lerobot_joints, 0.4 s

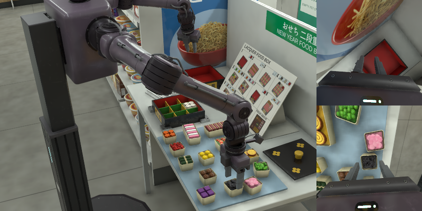R joints 88 90 -122 87 -55 2 -87, 325 -563 66, 0 0 -100, -9 -100 0, 59. L joints 87 23 -102 45 -68 -9 -32, 696 279 175, 26 19 -95, 57 -82 -1, 30. Torso joints 784. Base. Camera -360 -1399 980, 39 78 -50, 88 -48 -6
{"right_j1.pos": 87.7, "right_j2.pos": 89.9, "right_j3.pos": -122.3, "right_j4.pos": 87.1, "right_j5.pos": -55.2, "right_j6.pos": 1.5, "right_j7.pos": -87.2, "right_grip.pos": 54, "left_j1.pos": 86.6, "left_j2.pos": 22.6, "left_j3.pos": -102.2, "left_j4.pos": 44.7, "left_j5.pos": -68.1, "left_j6.pos": -9.0, "left_j7.pos": -32.5, "left_grip.pos": 27, "t1.pos": 783.9, "forward.pos": 0.0, "left.pos": 0.0, "turn_left.pos": 0.0}

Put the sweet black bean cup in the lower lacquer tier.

{"right_j1.pos": 85.8, "right_j2.pos": 88.2, "right_j3.pos": -123.3, "right_j4.pos": 85.8, "right_j5.pos": -52.5, "right_j6.pos": 2.5, "right_j7.pos": -86.5, "right_grip.pos": 49, "left_j1.pos": 86.6, "left_j2.pos": 22.7, "left_j3.pos": -102.2, "left_j4.pos": 44.8, "left_j5.pos": -68.1, "left_j6.pos": -9.0, "left_j7.pos": -32.4, "left_grip.pos": 27, "t1.pos": 783.9, "forward.pos": -0.1, "left.pos": -0.1, "turn_left.pos": 0.0}
